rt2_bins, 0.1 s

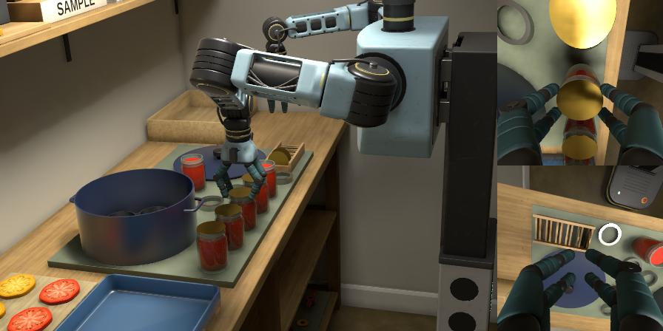R 450 -395 210, 0 0 -100, -26 97 0, 12, tips 19 -14 131, 19 14 131, -19 14 131, -19 -14 131. L 420 2 119, 2 1 -100, -100 -4 -2, 51, tips 19 33 131, 19 -35 131, -19 -34 131, -19 33 131. Base. Camera -155 1386 777, 34 -86 -37, -94 -35 -6

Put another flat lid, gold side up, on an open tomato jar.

0 128 128 128 128 128 128 227 128 128 128 128 128 128 128 128 128 128 128 128 128 128 128 128 128 128 111 128 131 128 128 126 128 128 126 128 128 131 128 128 128 128
